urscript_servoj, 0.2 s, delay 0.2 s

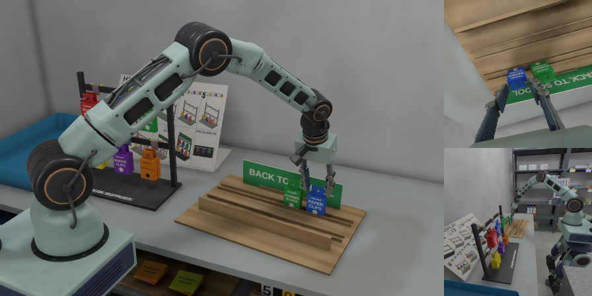R joints 36 51 3 75 11 39 -38, 621 -338 105, 31 -1 -95, 6 100 1, 52. Torso joints 428. Base. Camera -540 -628 780, 81 41 -43, 45 -89 -1
servoj([0.6216, 0.8961, 0.0603, 1.3098, 0.1875, 0.6722, -0.6580])
rq_move(160)
set_torso([0.428])
set_base([0.000, 0.000, 0.0000])

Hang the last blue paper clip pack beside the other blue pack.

servoj([0.6259, 0.8951, 0.0637, 1.3164, 0.1936, 0.6598, -0.6570])
rq_move(206)
